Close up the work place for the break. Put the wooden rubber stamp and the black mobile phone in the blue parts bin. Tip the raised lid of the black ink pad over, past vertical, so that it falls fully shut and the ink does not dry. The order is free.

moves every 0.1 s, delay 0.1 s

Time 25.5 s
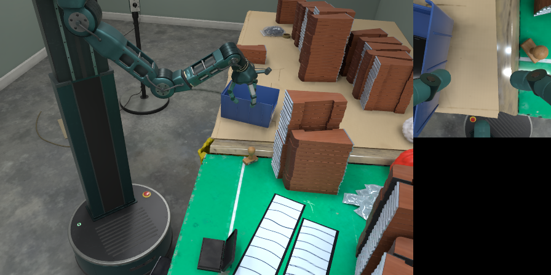C538 R538683541521598500436514424067t500454652i534520652m466520652e456659527

R491494440502518493500
R490495439502519494500t500502500i499500500m500500501
R491494440502519495500t500502500i501501500m498501500
R491494440502519496500m499501500
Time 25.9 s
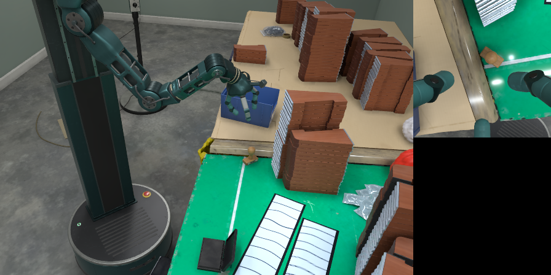C538 R535680515531595497420524446062t500459652i533519652m467519652e448665517

R491495440502520498500
R492495440502520499500
R492495440501519499500
R492495440501519500500
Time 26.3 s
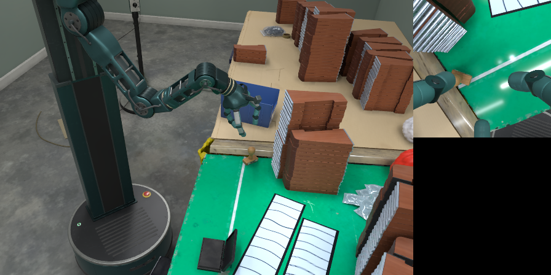C538 R531678488531595491408528472064t500460652i534520652m465520652e445665508

R492495440502520501500
R492494439503520501500
R492494439503519502500
R492495440503518503500
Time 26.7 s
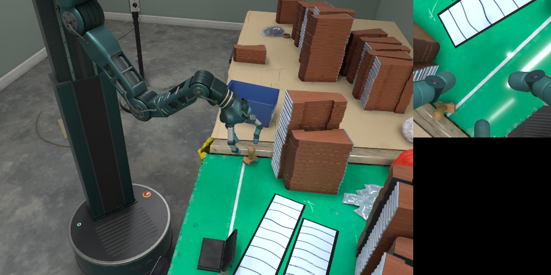C538 R527676461526596487404526502064t500460652i534520652m465520652e447660498

R492495440504518504500
R492495439505518505500
R492494439505517506500
R492494440505516506500
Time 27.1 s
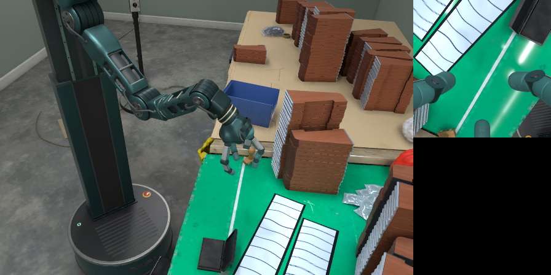C538 R523674435515598489406518529064t500460652i534520652m465520652e451648484

R492494441504514506500
R492495445503511505500
R492495454502508503500
R494496467501505501500
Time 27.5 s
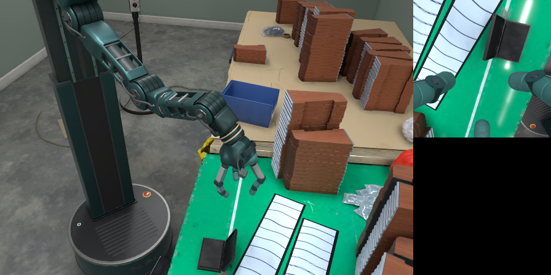C538 R519672411506600494412508546064t500460652i534520652m465520652e455627470

R497497484500503500500
R500499497499501500500
hold
hold
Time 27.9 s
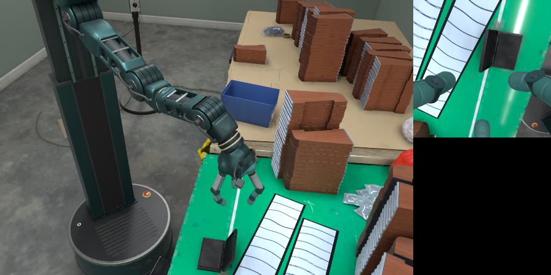C538 R518671407505600493413508548064t500460652i534520652m465520652e455622468

hold
hold
R499503500
R500508500e500507500
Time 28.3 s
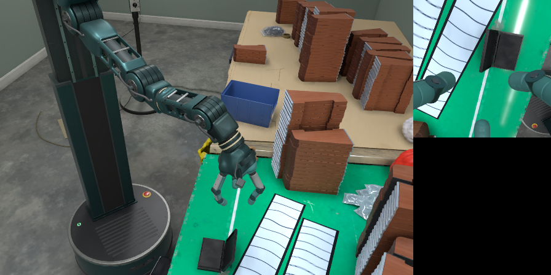C538 R518671407505600493413508548064t500460652i534520652m465520652e455622468

R500514500e500514499
R500519500e500518500
R500522499e500518500
R500521499e500518500
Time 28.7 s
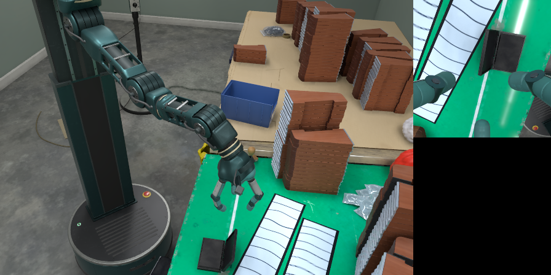C538 R518680407505600493413508548064t500460652i534520652m465520652e455629468

R500519500e500519500
R500517500e500518500
R500517501e500518500
R500516500e500517500
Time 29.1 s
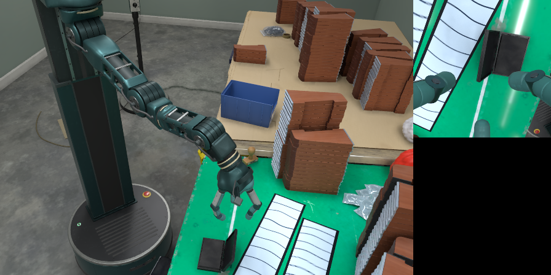C538 R518688407505600493413508548064t500460652i534520652m465520652e455637468

R500517500e500517500
R500517500e500517500
R500517500e500517500
R500517500e500517500
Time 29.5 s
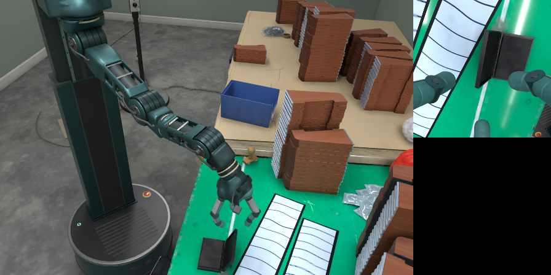C538 R518695407505600493413508548064t500460652i534520652m465520652e455645468

R500516500e500517500
R500517500e500517500
R500516500e500517500
R500516500e500517500
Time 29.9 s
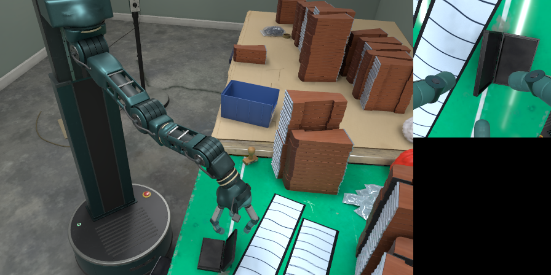C538 R518703407505600493413508548064t500460652i534520652m465520652e455652468

R500516500e500517500
R500517500e500517500
R500515500e500517499
R500510500e501515499
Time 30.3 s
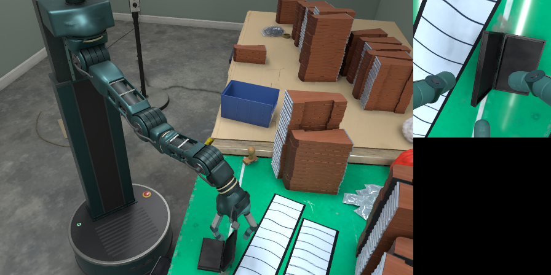C538 R518710407505600493413508548064t500460652i534520652m465520652e455660468

R500504500e501508499
hold
hold
hold
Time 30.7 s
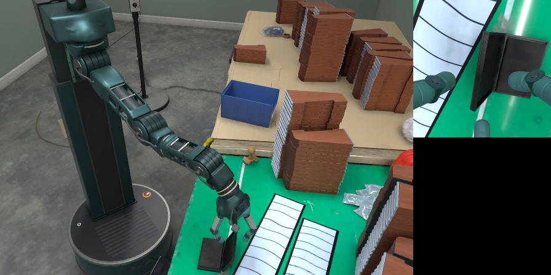C538 R518711407506600493413508548064t500460652i534520652m465520652e455662468

hold
R500512501
R499523501
R497529501
R495528501
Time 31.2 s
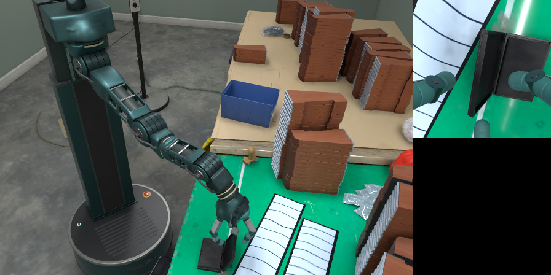C538 R518717408505600493413508548064t500460652i534520652m465520652e454664468

R489520502
R483508503
R477499504
R473493505
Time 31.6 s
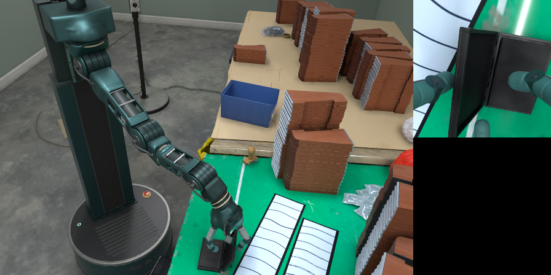C538 R513724409506600493413508548064t500460652i534520652m465520652e449676471

R470494505501500500500
R470499505
R472506504
R474512504
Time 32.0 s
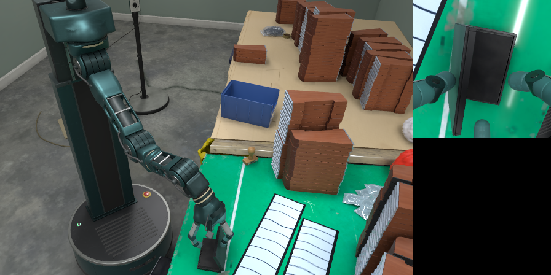C538 R500722411506600493413509548064t500460652i534520652m465520652e441687473

R477516503
R483518503
R489517501
R495514500
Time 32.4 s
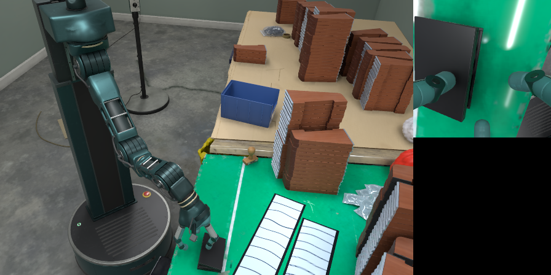C538 R491730412506600494413508548064t500460652i534520652m465520652e435694476

R499511500
R500510501
R500509501
Rt500499501
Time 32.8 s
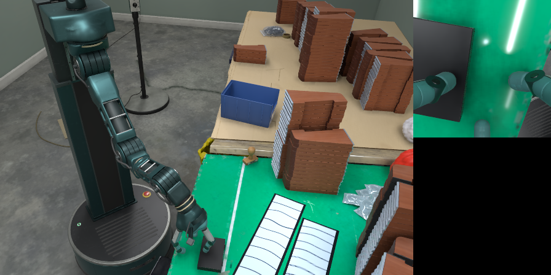C538 R490732412507599493413510548063t500461652i534520652m465520652e434695476

R500508501
Rt500498501
R500506503501499502500t500501501i498499500m502499500
R502494511500496501500t500503501i496498500m504498500
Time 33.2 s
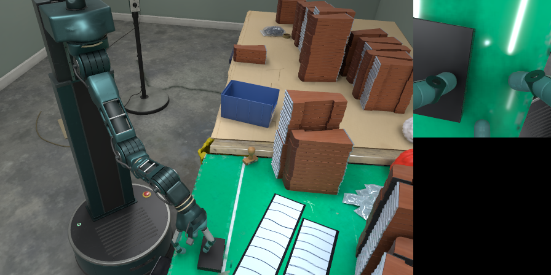C538 R490732412508599492413511548063t500460652i534520652m465520652e434695477

R507481523498492500500
R514472535495487497500t500501500i500500501m501500500
R519472546494483496500t500509497i490494497m510494497
R523478552494481495500t500502500i498499500m501499500
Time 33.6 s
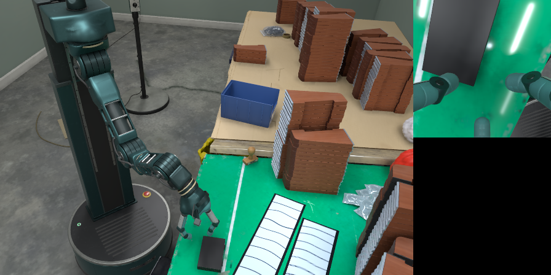C538 R496723426513598487406517531053t500465652i530517652m470517652e434700484

R525484554494480496500t500507498i492495497m508495498
R526488554495481497500t500497501i503502501m497502501
R527490554496481497500i503502501m497502501
R527491554496481497500
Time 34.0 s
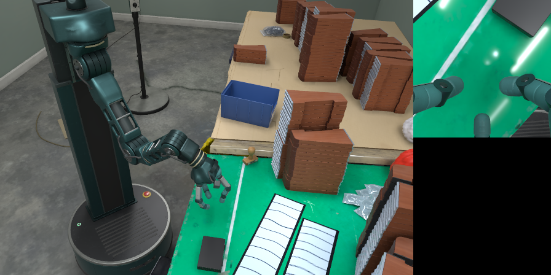C538 R507716450523596484403523501049t500467652i528516651m472516651e437705494

R527492555497481497500i502501501m498501501
R527493554497482498500
R528494554498482499500
R528494554498483499500
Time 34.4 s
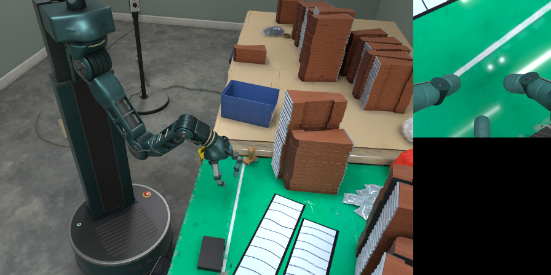C538 R519713474530594486407525472052t500466652i530517652m470517652e442705502

R528494554498484499500
R528495554498484499500
R527495554499485499500
R526495551499488499500
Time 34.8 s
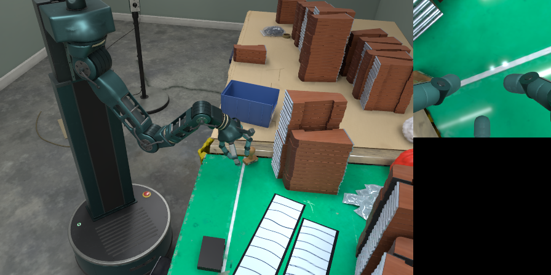C538 R532711498534594491417525450053t500466652i530517652m470517652e449703510

R524495547499490499500
R520496539499493499500
R515497530500495500500
R508498516
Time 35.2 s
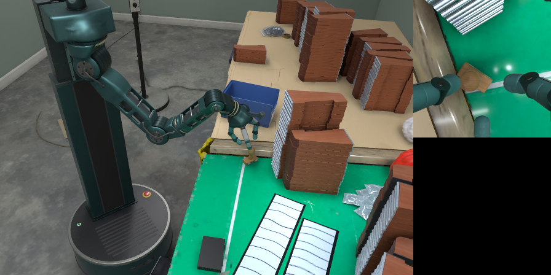C538 R541709516535594493423524441053t500466652i530517652m470517652e455699518

R503499505
hold
hold
R502511499
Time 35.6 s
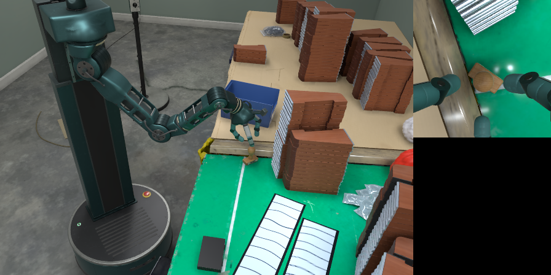C538 R541709517535594494424525440053t500466652i530517652m470517652e456699518

R504522498
R505526498
R505525499
R504521499
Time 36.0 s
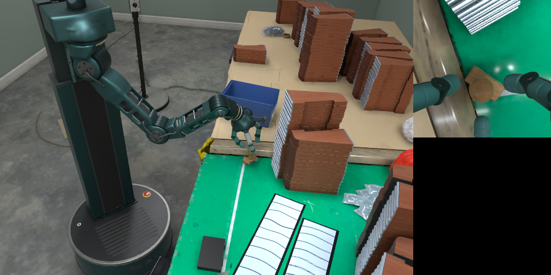C538 R544719516535594494423525440052t500466652i530517652m470517652e453701518

R502516499
R501508499
hold
hold
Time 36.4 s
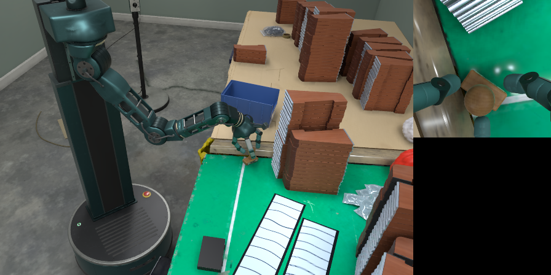C538 R544723516535594494424525440052t500466652i529517652m470517652e452702518

Rt500502500i498499500m502499500
Rt500504500i496498500m504498500
Ri496498500m504498500
Rt500504500i496498500m504498500
Rt500504500i496498500m504498500
Rt500504500i496498500m504498500
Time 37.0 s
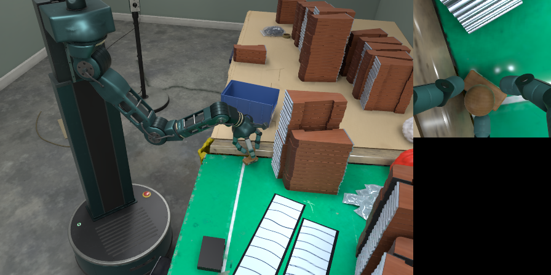C538 R544723516535594494424525440041t500471652i525514652m475514652e452702518

Rt500504500i496498500m504498500
Rt500504500i496498500m504498500
Rt500504500i496498500m504498500
Rt500504500i496498500m504498500
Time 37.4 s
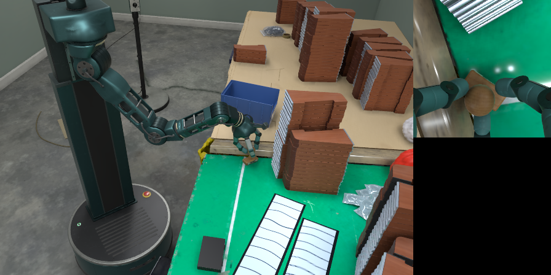C538 R544723516535594494424525440031t500476652i520512652m479512652e452702518

Rt500504500i496498500m504498500
Rt500499500i496497500m501500500
Rt500502499i496498498m504498498
Rt500507497i491495495m509495495
R500499500t500509497i491495495m510494495
R500493500t500508497
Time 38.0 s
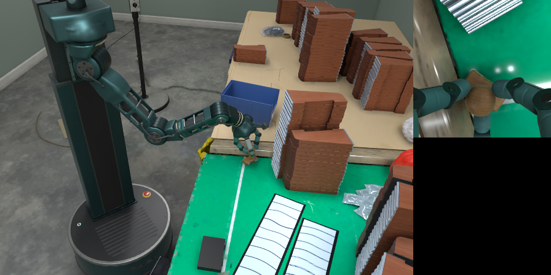C538 R544723516535594494424525440026t500478652i517510652m481511652e452702518

R500485500
R500480500
R500479500m509494496
R500487500
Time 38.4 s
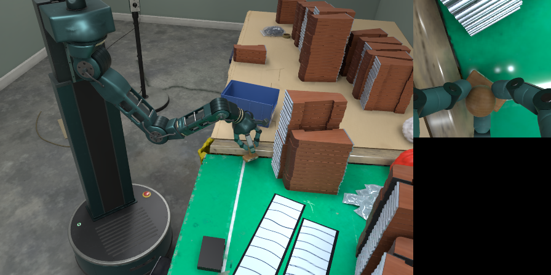C538 R544717516535593494424525440026t500478652i517510652m481511652e454700518

hold
hold
R498485508500498499500
R497470517500496499500
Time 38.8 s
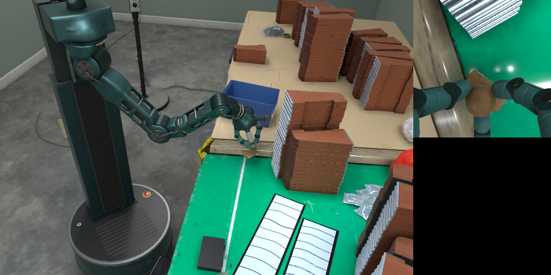C538 R544714516535594494424525440026t500478652i517510652m481511652e455699518

R497461527500494499500
R497459535501492500500m510493496
R497459540501491500500
R498461544500491500500t500508497m509493496
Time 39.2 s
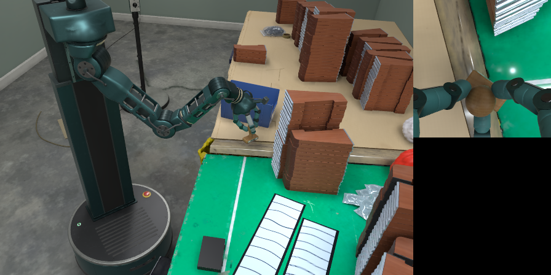C538 R543697529537593498431526433026t500478652i517510652m481511652e463692523

R498464547500490501500i492495496m509493495
R499467549500490501500i492495496m509493495
R500471550501490500500i492495496m509493495
R500474552501490500500i492494496m509493496
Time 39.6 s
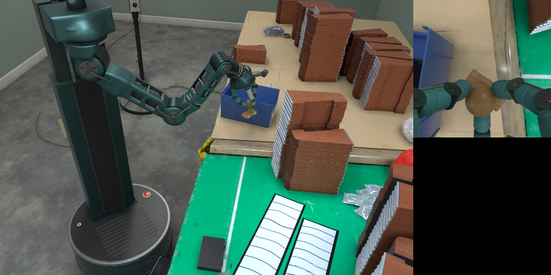C538 R542682550536593503441526423026t500478652i517510652m482511652e470683533

R500480555500489500500i491494496m509493496
R501486557500489500500m510493495
R502494554500491500500m510492495
R502501549500492499500m510492495
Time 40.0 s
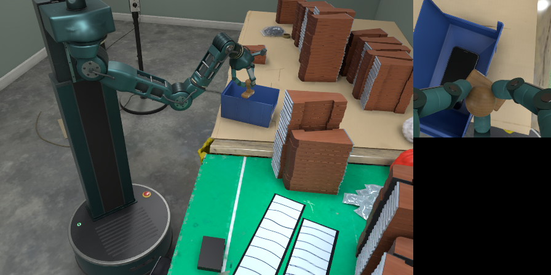C538 R543674575535593509454525415026t500478652i517510652m481511652e473674546

R501509538500493499500t500509496i490494495m510492494
R501513527500495500500i490493495m511492494
R500510514t500510496i489493495m512491494
Ri489493494m512491494
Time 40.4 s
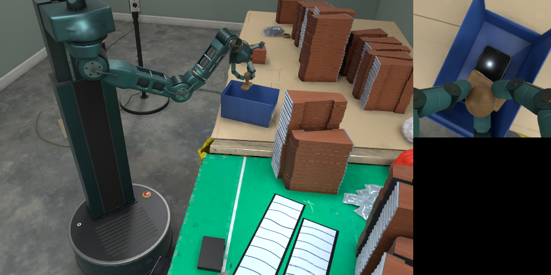C538 R543678590534593511461525411026t500478652i517510652m482511652e471674552

Ri488492494m512491494
Ri488492494m512491494
Ri489492494m512491493
Ri489492494m512491493
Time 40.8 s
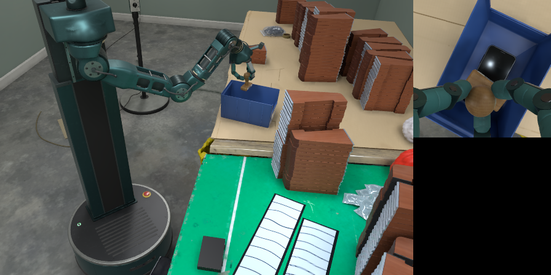C538 R543679590534593512461525411026t500478652i517510652m482511652e471674552

R501507500i489492494m512491493
R501519500t500511495i489492494m512491493
R501530500i489492494m512491494
R501537500i489492494m512490494
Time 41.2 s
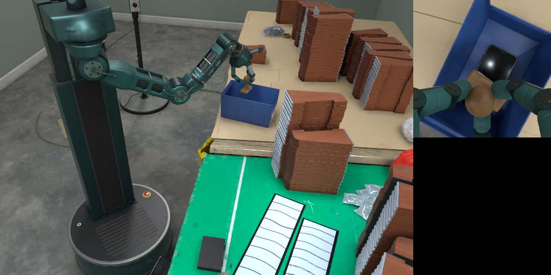C538 R543686590534593512461525411025t500478652i517510652m482511652e469678551

R500539500i489492494m512490494
R500539500i489492495m512490494
R500535500i489492494m512490493
R499528499i489492494m512490493
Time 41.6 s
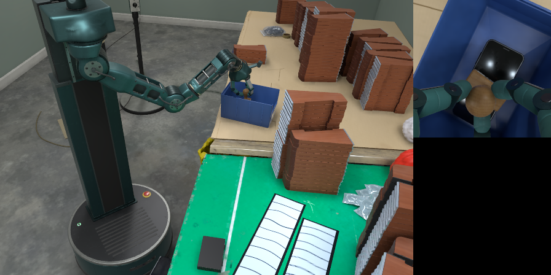C538 R544703590534593512461525411025t500478652i517510652m482511652e463687549

R499520499i489492494m512490494
R500514500i489492494m512490494
R500508500i489492494m512490493
Ri489492494m512490493
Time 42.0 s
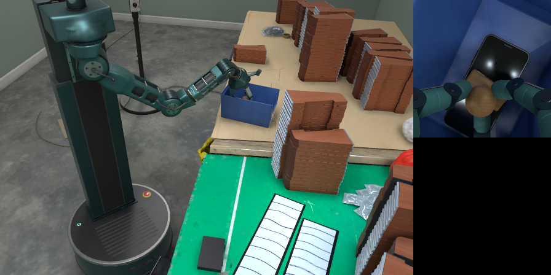C538 R544710590534593512461525411025t500478652i517510652m482511652e461690549

R500500500i489492494m512490493
Ri489492494m511490493
Ri489492494m511490493
Rt500505498i494496497m506495497
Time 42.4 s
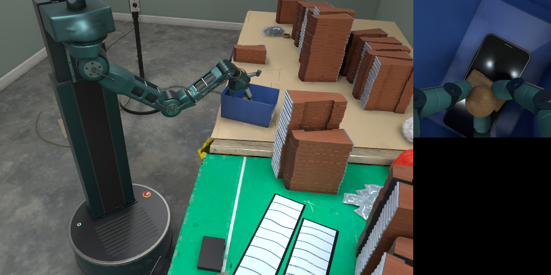C538 R544710590534593512461525411025t500478652i517510652m482511652e461690548

R500500500t500499500i499500500m500500501
Ri501500500m499500500
Rt500499500i501501500m499501500
Rt500498500i502501500m498501500
Rt500497500i502501500m498501500
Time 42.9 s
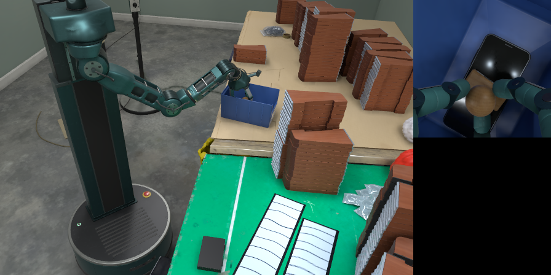C538 R544710590534593512461525411030t500476652i519511652m480512652e461690549

R499496500t500491500i508505500m493504500
R499489500t500491500i509505500m492505500
R498479499i508505500m493504500
R497469498
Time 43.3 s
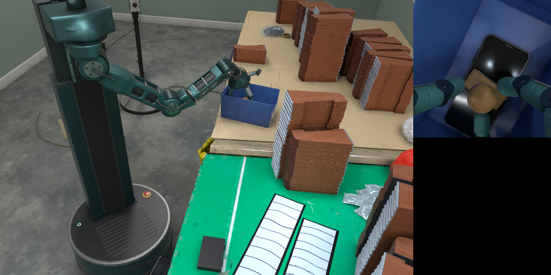C538 R543707590534593512461525411046t500467652i526515652m473515653e462688549

R495460497m498501500
R492455496
R489454495
R486456494
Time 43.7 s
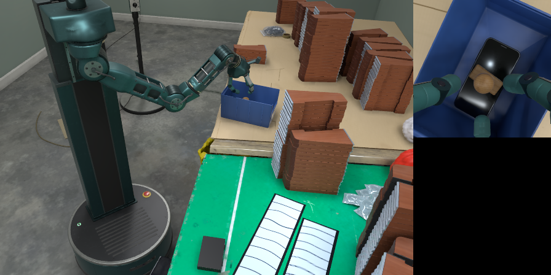C538 R541689589534593512461525411052t500466652i530517652m471517653e467682550

R484462493
R484469493
R488480495
R495491497
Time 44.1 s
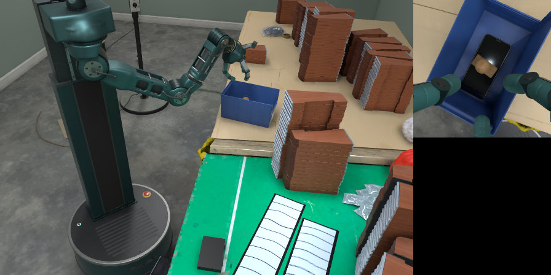C538 R534674586534593512461525411052t500466652i530517652m470517653e470677551

R499498499
hold
hold
hold
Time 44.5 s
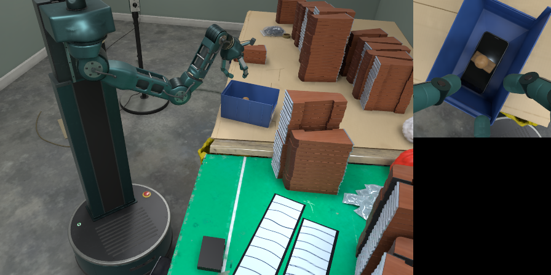C538 R533673586534593512461525411052t500466652i530517652m470517653e470677551

hold
hold
hold
hold
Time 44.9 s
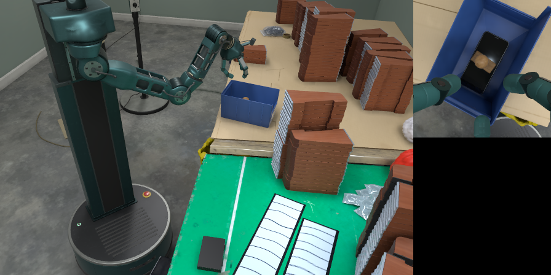C538 R533673586534593512461525411052t500466652i530517652m470517653e470677551

hold
hold
hold
hold
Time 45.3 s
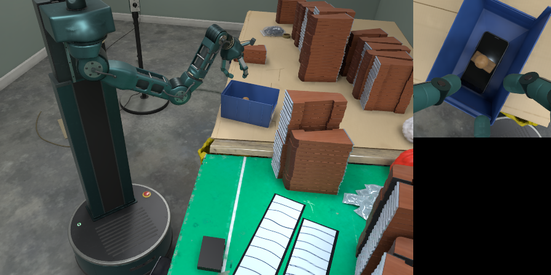C538 R533673586534593512461525411052t500466652i530517652m470517653e470677551

done
